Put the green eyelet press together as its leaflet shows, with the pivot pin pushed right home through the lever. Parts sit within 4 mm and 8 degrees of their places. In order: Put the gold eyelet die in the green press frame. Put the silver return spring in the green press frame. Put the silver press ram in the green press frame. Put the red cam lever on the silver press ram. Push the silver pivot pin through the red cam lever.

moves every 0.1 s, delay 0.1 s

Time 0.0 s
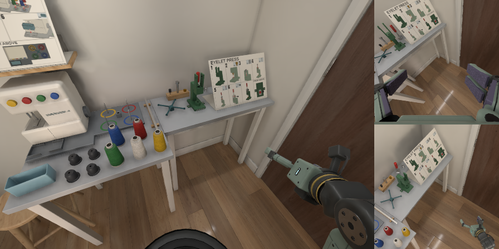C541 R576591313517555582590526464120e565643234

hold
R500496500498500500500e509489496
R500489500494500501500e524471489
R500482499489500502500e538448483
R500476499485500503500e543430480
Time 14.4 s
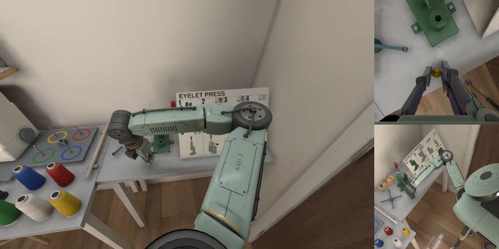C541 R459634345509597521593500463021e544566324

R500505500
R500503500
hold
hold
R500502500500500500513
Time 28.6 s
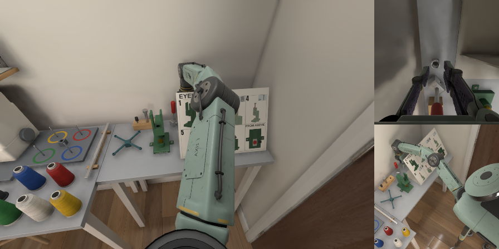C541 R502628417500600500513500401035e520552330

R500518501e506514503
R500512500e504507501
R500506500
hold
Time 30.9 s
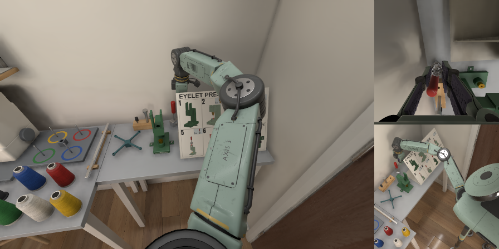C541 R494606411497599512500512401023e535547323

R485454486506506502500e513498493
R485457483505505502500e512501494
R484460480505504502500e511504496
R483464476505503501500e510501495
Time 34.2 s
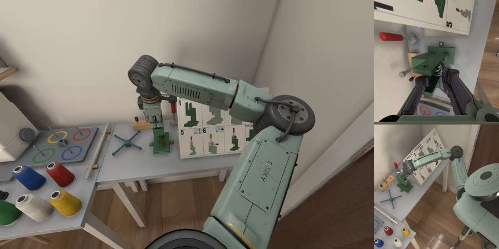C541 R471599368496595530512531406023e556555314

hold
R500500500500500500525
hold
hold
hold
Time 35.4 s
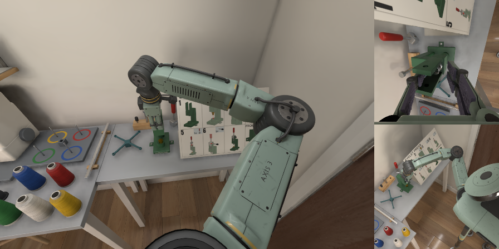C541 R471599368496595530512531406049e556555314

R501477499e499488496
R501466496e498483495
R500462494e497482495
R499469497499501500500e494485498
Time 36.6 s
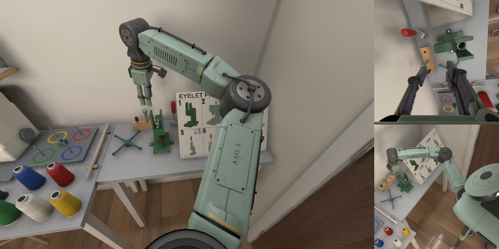C541 R460584388493598516486515402044e535548323

R481530537495512504500
R481532536495512504500
R482531533495510504500
R487525525496508503500
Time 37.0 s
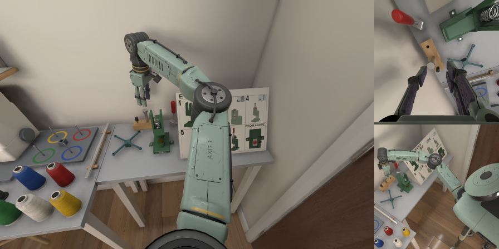C541 R451596403489599508468504405044e517556331

R492517516498506502500
R496508508
hold
hold
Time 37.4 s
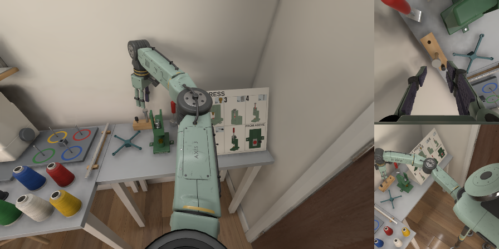C541 R448602409487599505462500408044e506561334

hold
hold
R499507501
R498514501
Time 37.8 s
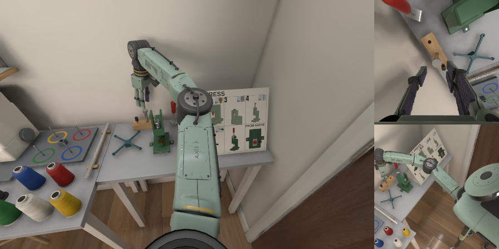C541 R448602409487599506462500408045e507561334

R497520501
R497521501e501507502
R498518501
R499512501
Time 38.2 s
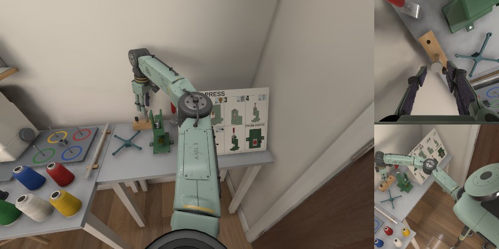C541 R447611410487599506462500408045e507564334

R499506501
R499502500
hold
hold
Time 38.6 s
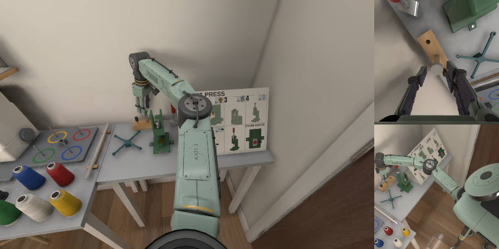C541 R446613410487599506462500408044e507566335

R500500500500500500480
hold
hold
hold
hold
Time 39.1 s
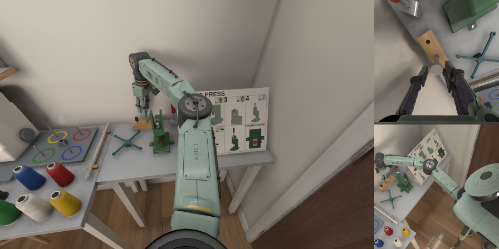C541 R446613410487599506462500408034e507566335

hold
hold
hold
R500490500
R500480500
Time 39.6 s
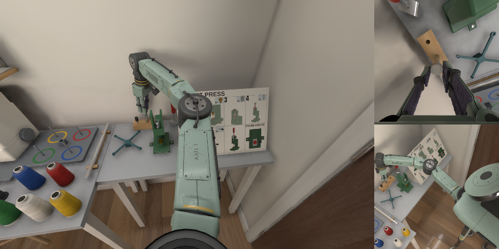C541 R447613410487599506462500408028e507566334

R500473499
R501472498
R502476493499498500500
R504483486498495501500
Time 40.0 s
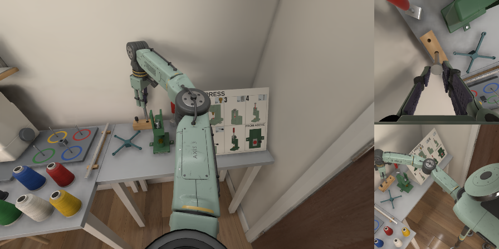C541 R447602409487599506462500407028e505561334

R508485474497492501500e526491496
R512482463496490501500e535490494
R514480456495488501500e537494492
R514480454494486502500e534495491
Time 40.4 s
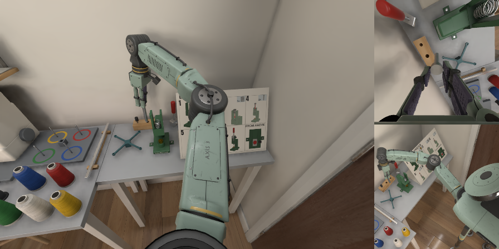C541 R450596399486599501472497404028e515558332

R514480454494486502500e530495491
R514478453494486501500e528495490
R515477455495487501500e525494490
R517476457496487501500e525494488
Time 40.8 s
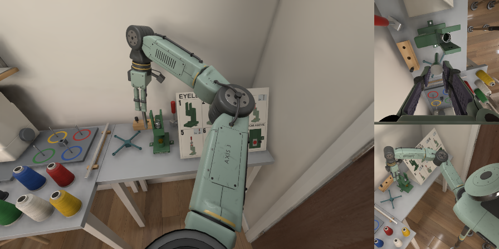C541 R457586377484598490494489401028e530556328

R520475464499488501500e524489486
R521475473501490500500e522479482
R520476486504493500500e519478482
R519478497507496500500e515484485
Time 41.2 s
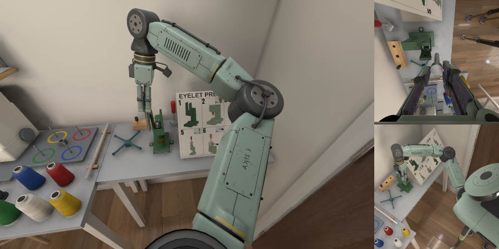C541 R465575363485598488510490401028e541550321

R516482503507498500500
R513486504506499499500
R507492502504500499500
R502497501
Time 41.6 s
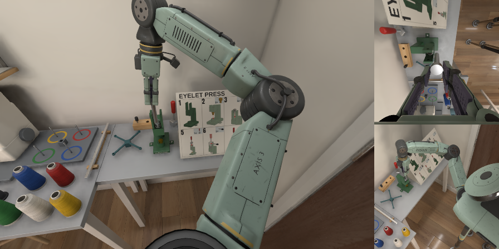C541 R472568364486599498513500401028e546545316

hold
hold
hold
R500500504
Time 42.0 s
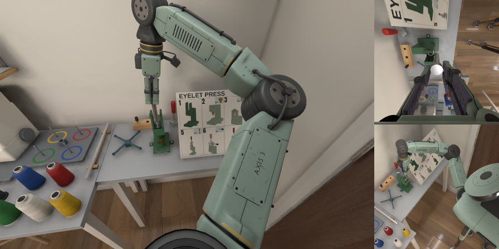C541 R472568364486599498513500401028e546544316

R499501510
R498502513
R498502512501500500500
R499503508
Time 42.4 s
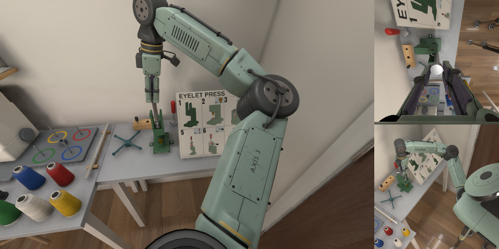C541 R471569368486599498513500401028e544545317

R500506504
R500510502e503503500
R499512502e503504500
R499513502e503506501
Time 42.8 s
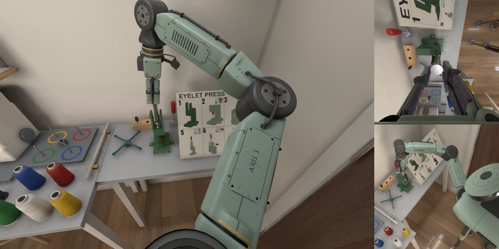C541 R471573370486599499513501401028e544546318

R499514502e503507501
R500515501e504506500
R500515499501500501500
R501516498503500501500
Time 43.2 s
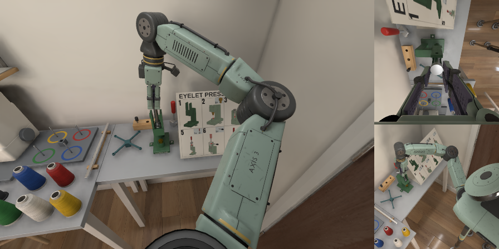C541 R471579371486599499513501401028e545549319

R501516497503500501500
R500514497502500500500
R500512499
R500509500
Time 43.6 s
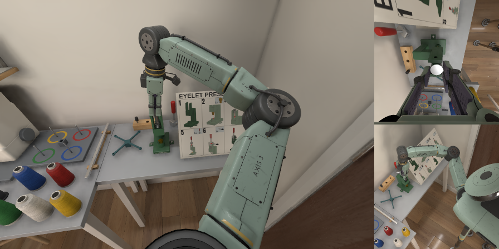C541 R471586370485599503513505401028e550553318

R500508501499500500500
R500508501
R500507501499500500500
hold
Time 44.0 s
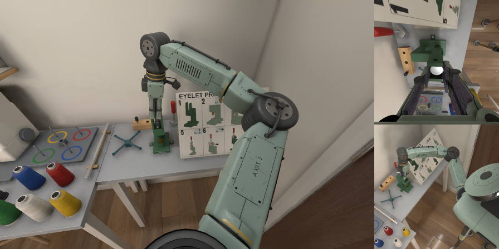C541 R471590370485599502513504401028e550556318

hold
R500500500
hold
R500500500500500500514
hold
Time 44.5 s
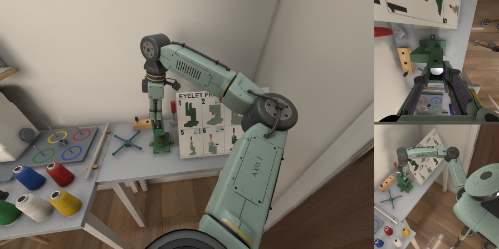C541 R471591370485599502513504401028e550556318

hold
hold
hold
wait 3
R500490500500500500503e498493499
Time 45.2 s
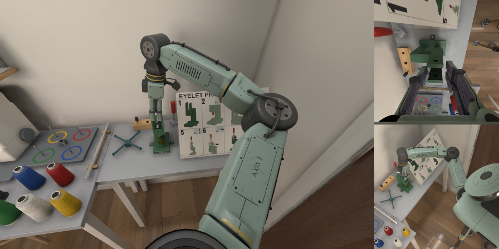C541 R471591370485599502513504401042e550556318

R500479500e496486498
R500472499501499499500e494483498
R500473500501498498500e492484499
R501482506502496496500
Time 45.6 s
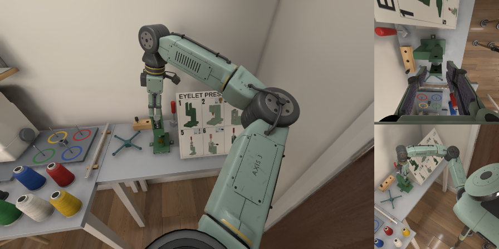C541 R471583370486599502513504401045e548552318

R502491512504493492500
R502499516506490490500
R502502518507489489500
R503504519507489488500
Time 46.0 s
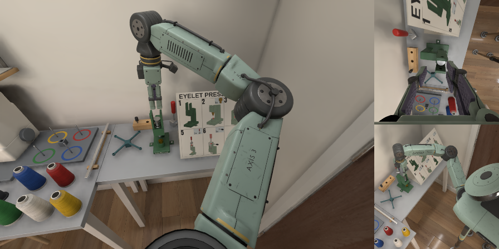C541 R472578374496600507524508403045e543547319

R503505520507489487500
R503507520508489488500e487493503
R502508519508489488500e490494501
R503510519507488488500e492497502
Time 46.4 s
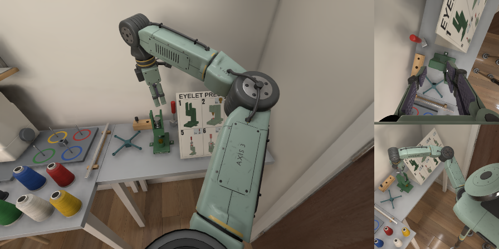C541 R473581383512598518542511410045e536544321

R503511520507488488500
R505514519508489488500
R505516519508488488500
R505518519507488489500
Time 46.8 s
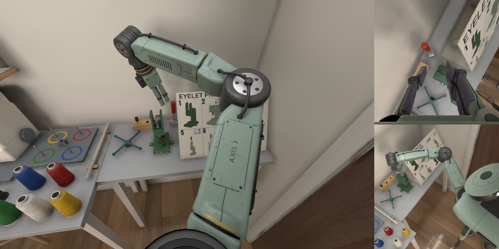C541 R474586391525592531559511420045e533544322

R505519518507489489500
R506520518508489488500
R506521518508488488500
R506522517507489489500e503516505
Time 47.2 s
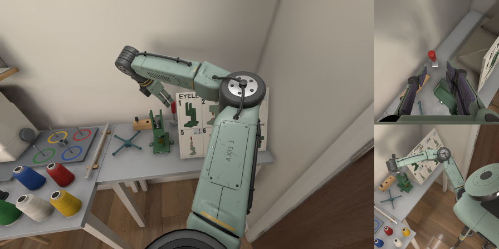C541 R477594400534583545573507432045e533546324

R505519516506490490500e504518505
R504515512505492492500e503510502
R503509508504495495500
hold
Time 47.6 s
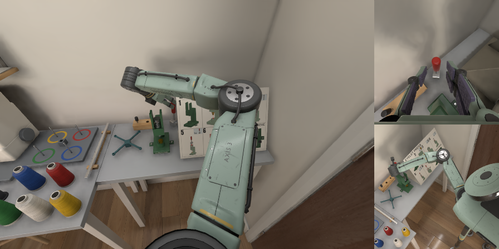C541 R479602406538573557583501445045e534551325

R500501501
hold
R500500500
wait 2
R502507503
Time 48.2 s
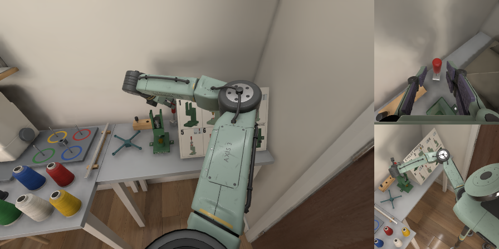C541 R479603407538571559584500446045e534552325

R505514506
R506517508
R506515508
R505512508
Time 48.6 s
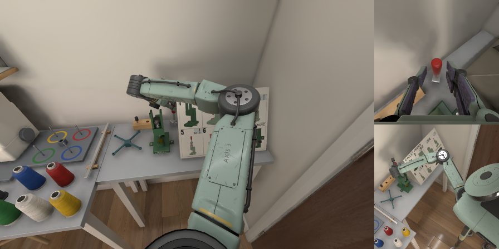C541 R481608409538571559584500446045e534554326

R506511508
R505510508
R504507507
R502504504
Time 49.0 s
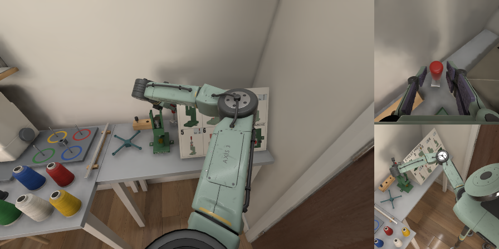C541 R484613413538571559584500446045e535558327

hold
hold
hold
R500500500500500500467
hold
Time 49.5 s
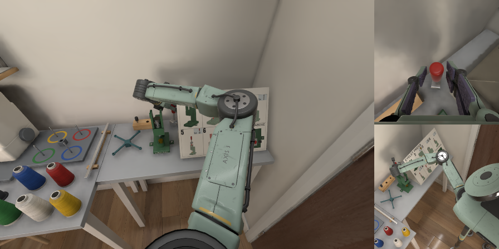C541 R484614414538571559584500446045e535559327

hold
hold
hold
hold
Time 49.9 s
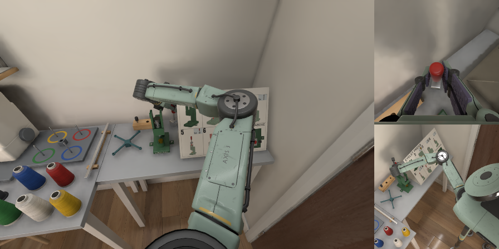C541 R484614414538571559584500446024e535559327

hold
hold
hold
hold
R499490499500499500500
